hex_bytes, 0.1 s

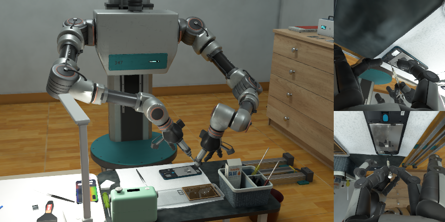R 92 658 1458, 55 81 22, -41 3 91, 0, tips 0 -10 144, 23 87 141, 0 7 146, -23 87 141. L 155 703 1455, -25 94 22, -60 3 -80, 28, tips 0 24 129, 23 -100 131, 0 -21 130, -23 -103 128. Camera 748, 1 32 95, 100 -2 0

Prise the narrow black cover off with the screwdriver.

8028087FF8077E87EBFFF8008008008008008008008008008008008007F582380D829821839C70800800800800800800800800800800800800
